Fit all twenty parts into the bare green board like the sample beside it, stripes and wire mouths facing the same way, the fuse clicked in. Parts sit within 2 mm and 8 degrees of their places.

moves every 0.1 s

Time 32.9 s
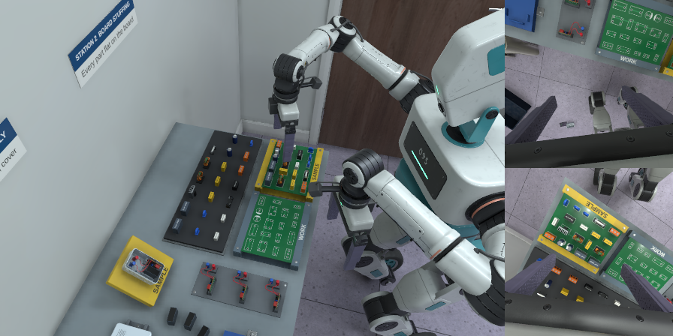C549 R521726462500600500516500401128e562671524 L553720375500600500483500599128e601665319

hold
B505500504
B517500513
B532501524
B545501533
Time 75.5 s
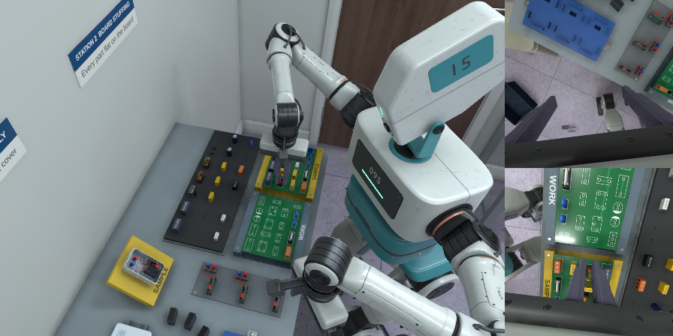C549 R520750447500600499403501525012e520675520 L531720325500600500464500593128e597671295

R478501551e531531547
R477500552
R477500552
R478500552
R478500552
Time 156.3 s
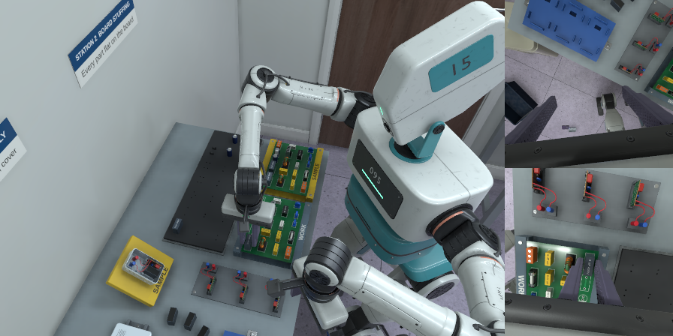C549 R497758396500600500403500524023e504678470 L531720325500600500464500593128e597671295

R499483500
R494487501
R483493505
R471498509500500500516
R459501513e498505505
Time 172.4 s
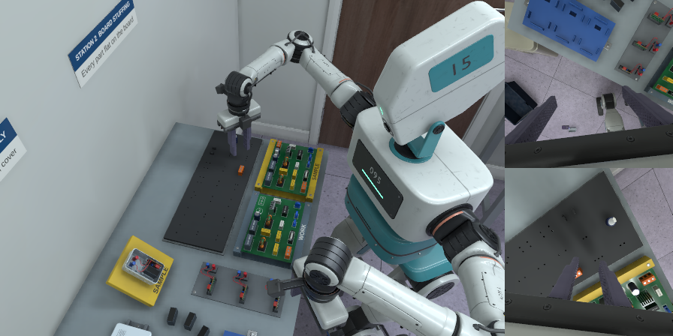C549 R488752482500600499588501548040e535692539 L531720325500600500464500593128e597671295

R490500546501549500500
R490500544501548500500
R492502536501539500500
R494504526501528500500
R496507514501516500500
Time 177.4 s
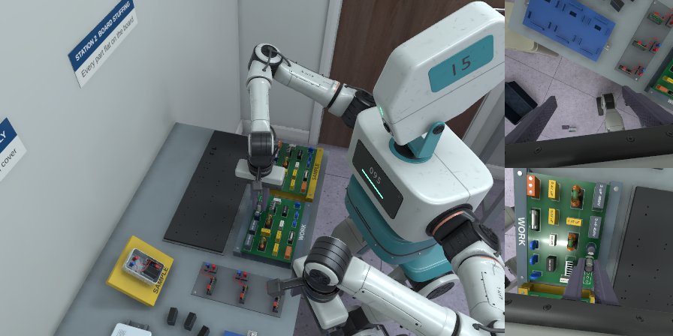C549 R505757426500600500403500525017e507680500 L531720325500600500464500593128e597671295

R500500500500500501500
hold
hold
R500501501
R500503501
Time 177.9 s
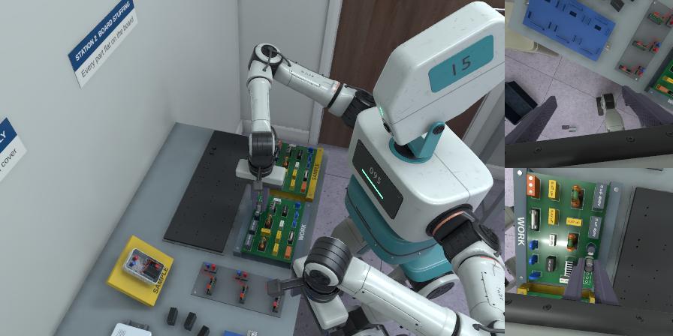C549 R505757426500600500403500524017e507680500 L531720325500600500464500593128e597671295

R500504500
R500505500
R500506500
hold
hold
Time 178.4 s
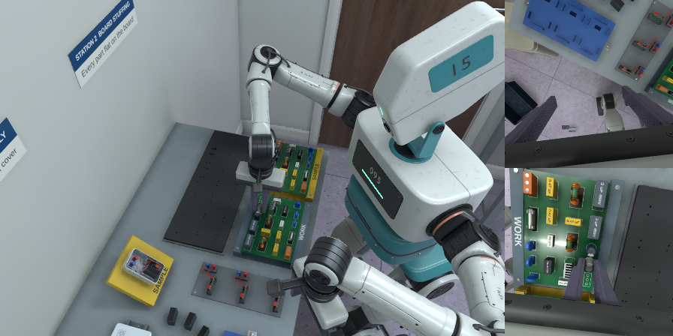C549 R505760426500600500403500525017e507681500 L531720325500600500464500593128e597671295

R500501500500500500510
R500501501500500500507
hold
hold
hold
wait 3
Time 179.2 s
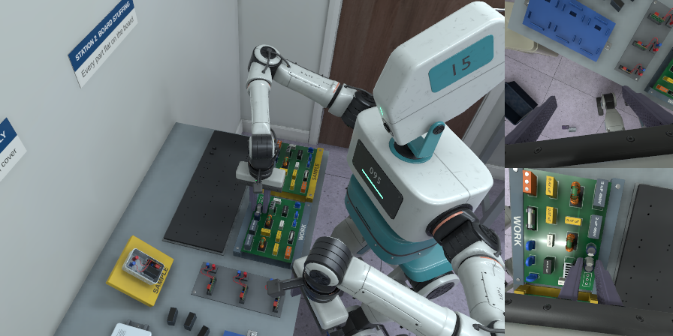C549 R505760426500600500403500525024e507681500 L531720325500600500464500593128e597671295

R500492499e502493499
R500483500500501500500
R499474503500507500500
R497470507500516499500
R495475513500529499500
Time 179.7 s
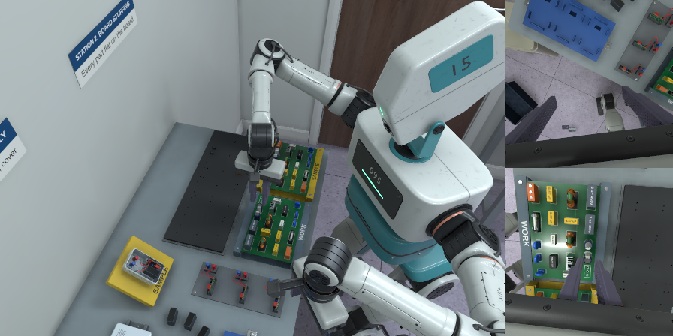C549 R504751427500600500405500532024e510676502 L531720325500600500464500593128e597671295

R494484519500540500511
R493493522500546500500e512494518
R493498522501548500500e511495517
R492500522501549500500e510499516
R492501522500549500500e511501517
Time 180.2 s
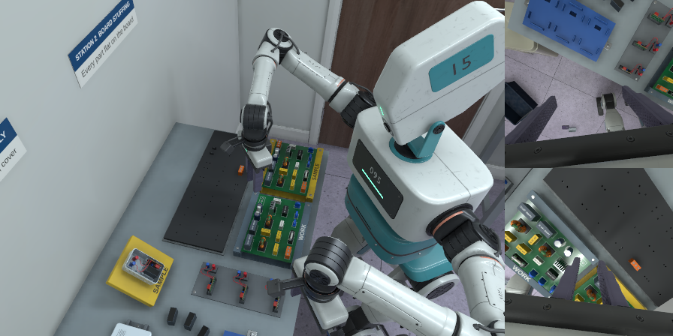C549 R500745439500600500467500594035e515674512 L531720325500600500464500593128e597671295

R492500522500549500500e511501517
R492500522501549500500e510502515
R492500522501549500500e510502514
R493500522500549500500e511504515
R493500522500549500500e511503514
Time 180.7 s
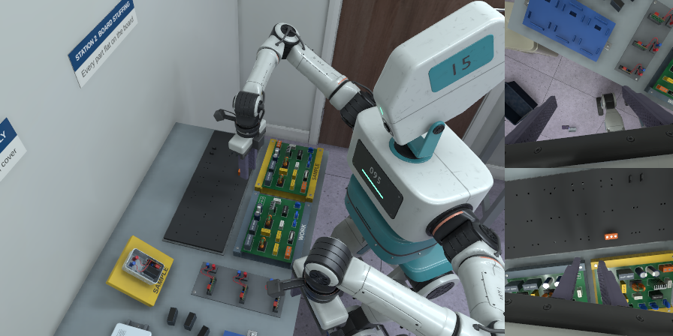C549 R496745450500600500549500587035e522676522 L531720325500600500464500593128e597671295

R492501522501549500500
R491506522501549500500
R492514522500548500500
R493522520500545500500
R494527518501540500500
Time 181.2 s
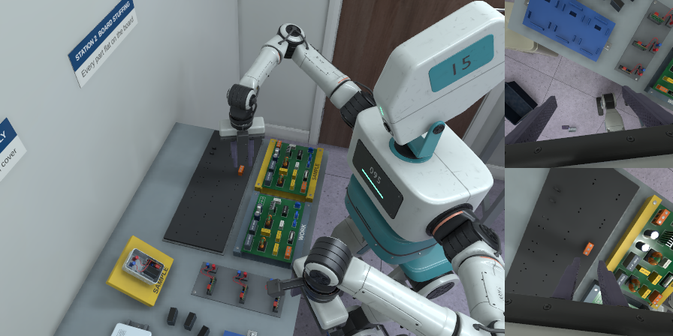C549 R491751463500600499600500504035e526681529 L531720325500600500464500593128e597671295

R496523512501528500500
R498516507500515500500
R499507503500506501500
hold
R500500499
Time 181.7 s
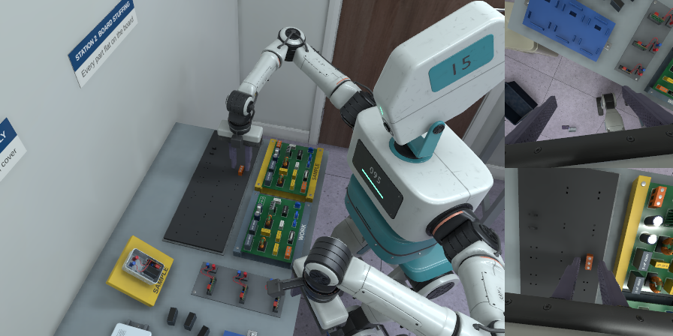C549 R490758466500600500597500475035e527685531 L531720325500600500464500593128e597671295

hold
R500502500
R500509500
R500515500e498509501
R500513500e498511501
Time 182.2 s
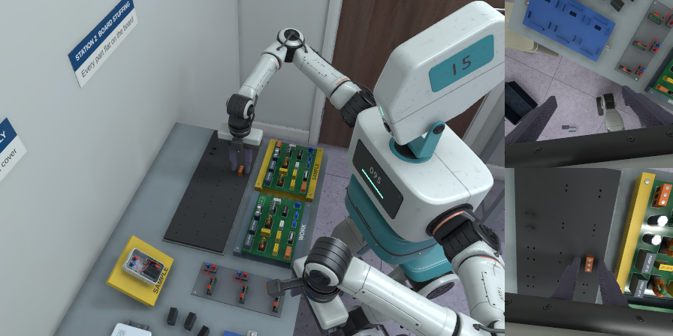C549 R490762466500600500597500476035e527686531 L531720325500600500464500593128e597671295

R500506500e499508501
hold
hold
hold
R500500500500500500474
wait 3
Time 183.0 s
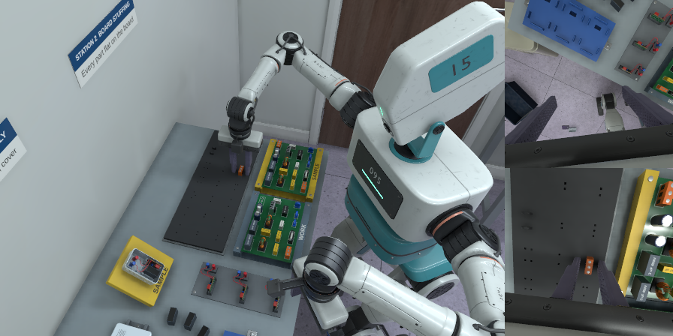C549 R490764466500600500597500476035e526688532 L531720325500600500464500593128e597671295

hold
hold
hold
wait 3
R500492500
R500484499500499500500
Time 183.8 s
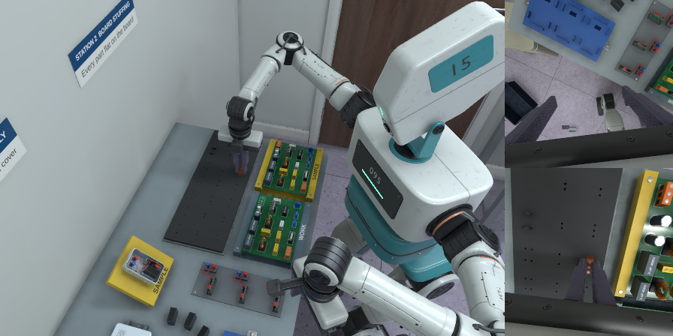C549 R490762466499600500597501476012e527688532 L531720325500600500464500593128e597671295

R502481497500493499500
R503481495500484499500
R505487490500471500500
R507496486500460500500
R508500484500454500500e493494492
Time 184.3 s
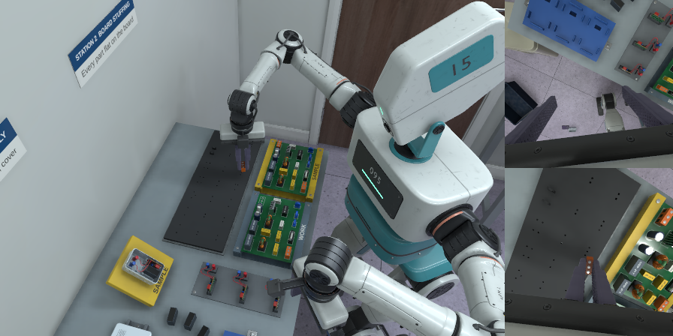C549 R492755462500600500598500518012e525686529 L531720325500600500464500593128e597671295

R509500483500452500500
R509500483500451500500
R509501483499451500500
R509501483499451500500e492496489
R509500483500451500500e492494489
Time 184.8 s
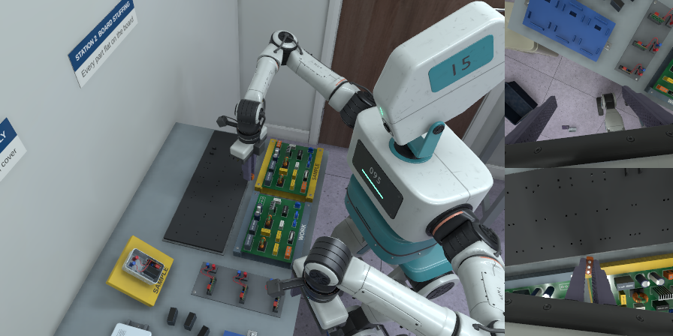C549 R497755453500600500544500590012e520683524 L531720325500600500464500593128e597671295

R509499483500451500500e491496488
R509500483499451500500e492498489
R508500483499452500500
R509500483500452500500
R509500483500451500500
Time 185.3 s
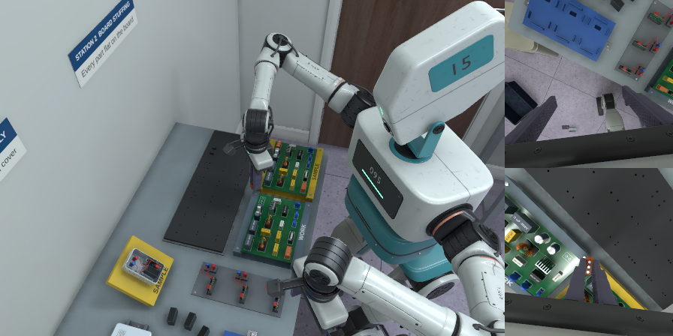C549 R502755443500600500453500588012e516682517 L531720325500600500464500593128e597671295

R508501483500451500500e491498486
R508502484499454500500e492499485
R508504486499460499500e493501488
R505507491500473500500
R502509495500485500500
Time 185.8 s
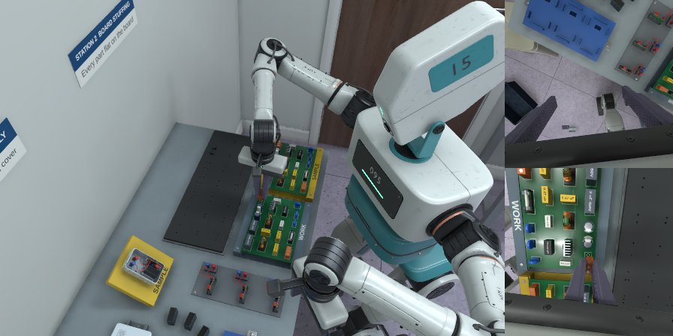C549 R506757436500600500405500530012e511682510 L531720325500600500464500593128e597671295

R501507498
hold
R500500500500500500500
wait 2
R500501500
R500502500
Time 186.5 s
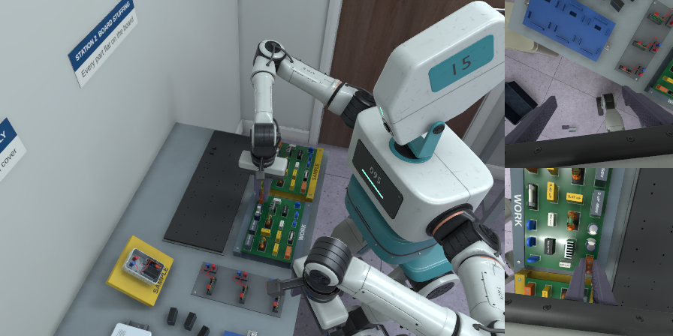C549 R507759435500600500403500525012e511683510 L531720325500600500464500593128e597671295

R500504500
R500505500
R500505500
R500504500
hold
hold
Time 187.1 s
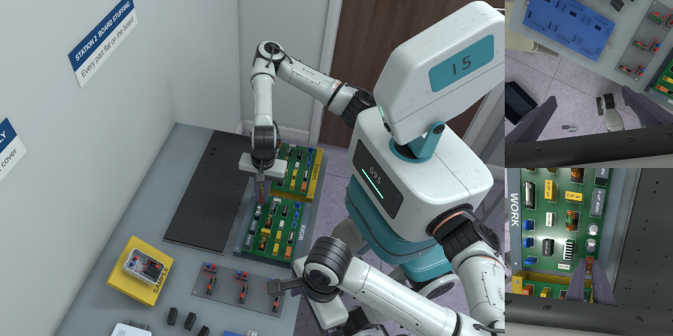C549 R507761435500600500403500525012e510684509 L531720325500600500464500593128e597671295

R500501500500500500510
R500501500500500500507
hold
hold
R500497500
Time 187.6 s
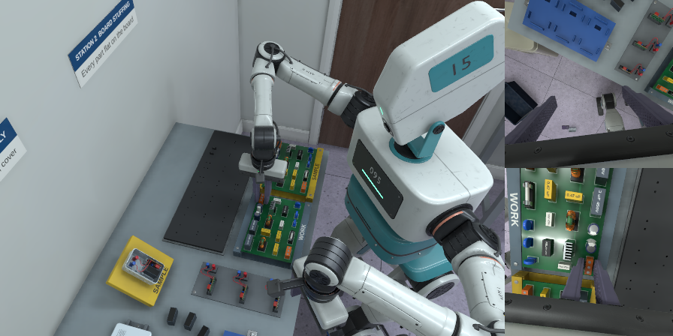C549 R507761435500600500403500525019e510684509 L531720325500600500464500593128e597671295

R500490500
R500480499
R501469498
R504462493500499500531
R508461485e501478485
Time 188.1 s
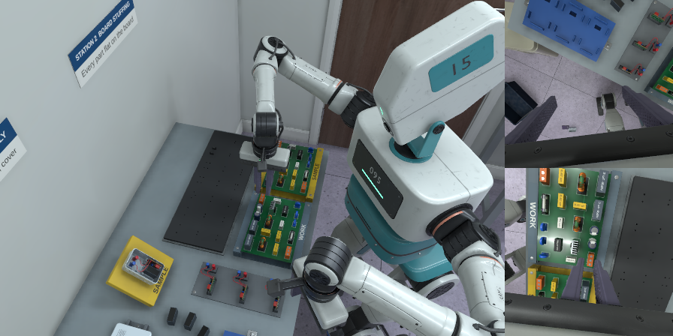C549 R508746433500600500403500524019e512679509 L531720325500600500464500593128e597671295

R511463477500500500540
R514466471500501500540
R514471470500500500540
R512479475500500500540
R509487482500500500540
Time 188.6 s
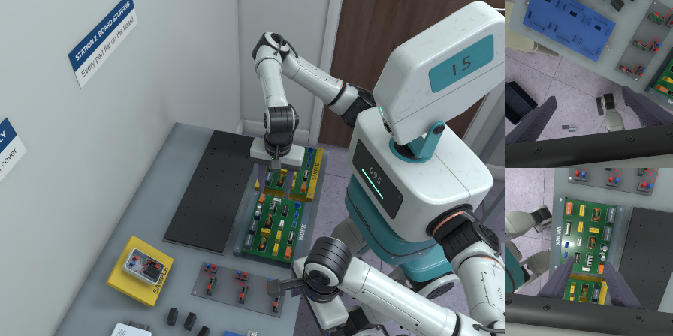C549 R515730418500600500403500525061e511667494 L531720325500600500464500593128e597671295

R505494492500500500540
R501498498500500499528
hold
hold
hold
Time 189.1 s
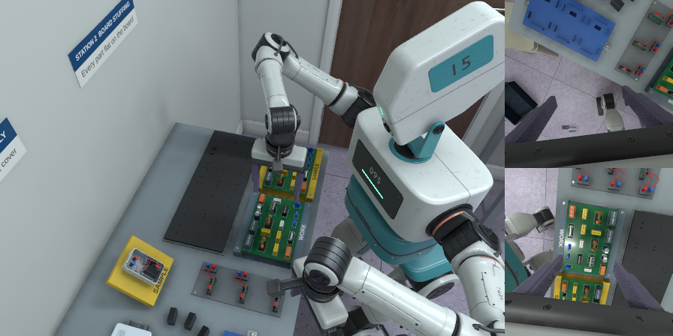C549 R516729417500600500403500524099e511666492 L531720325500600500464500593128e597671295

hold
hold
hold
hold
hold
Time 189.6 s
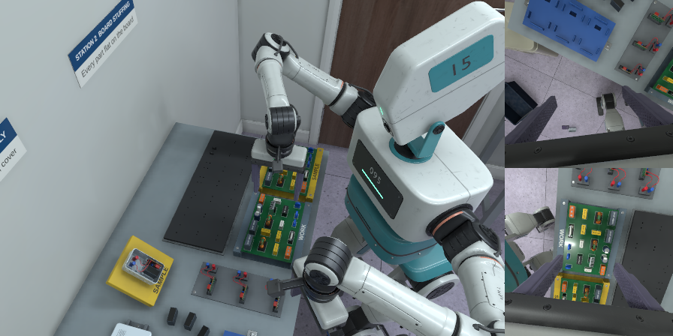C549 R516729417500600500403500524099e511666492 L531720325500600500464500593128e597671295

done
